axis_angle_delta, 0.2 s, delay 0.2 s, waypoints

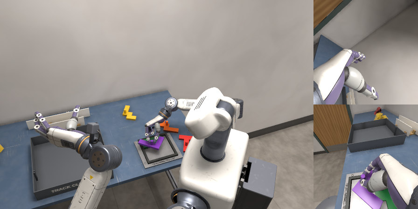R 394 -320 97, -27 64 -72, 93 37 -2, 2, tips 15 35 124, 16 59 125, 7 45 63, -11 43 56, -22 42 51. L 514 145 634, 67 -74 7, -74 -67 1, 96, tips 15 12 123, 21 -106 124, 4 -106 125, -13 -107 122, -28 -104 102. Camera 7 624 1220, 28 -71 -65, -92 -39 3

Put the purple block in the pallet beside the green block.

right position: -3.4 -0.5 0.0; rotation: -0.03 0.01 1.00 19.4; gripper: 0.0; thumb: 0.1 0.8 -0.2; index: 0.2 -0.9 -0.3; middle: 0.0 0.0 0.0; ring: 0.0 0.0 0.0; little: 0.1 -0.1 0.0
left rotation: -0.01 -0.04 1.00 0.2
